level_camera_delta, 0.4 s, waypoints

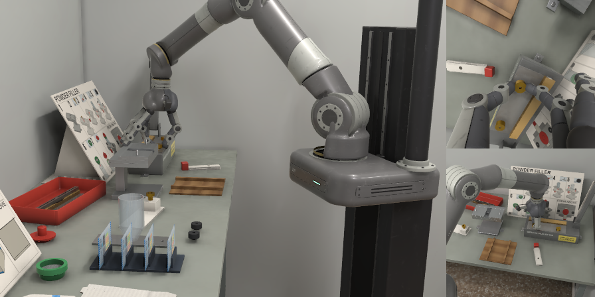R -202 396 1832, -5 100 -2, -95 -5 -31, 18, tips 0 -22 175, 30 110 168, 0 19 177, -30 109 169. Base. Camera 493, 0 22 98, 100 -2 0

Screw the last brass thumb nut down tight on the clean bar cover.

R499498499500563500486t500501499i500498501m500498499r500499501 B500500500
